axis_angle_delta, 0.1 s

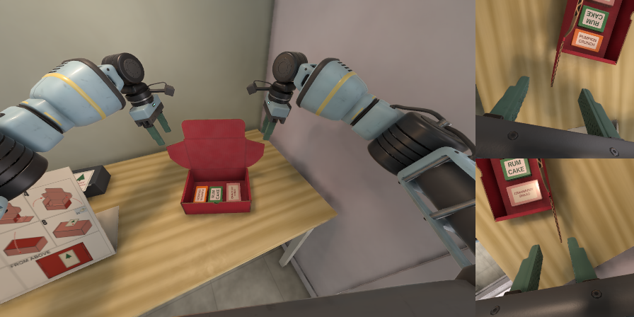R 624 -152 261, 2 19 -98, 100 -6 1, 35. L 650 201 258, -1 -18 -98, -100 6 0, 66. Base. Camera 169 -8 573, 73 -7 -68, -10 -100 0

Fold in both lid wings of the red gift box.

right position: -0.1 0.5 -2.8; rotation: 0.00 0.00 -1.00 0.5; gripper: 3.0
left position: -0.5 -0.6 -2.7; rotation: 0.00 0.00 -1.00 0.5; gripper: 3.0
base: 0.0 0.0 0.0
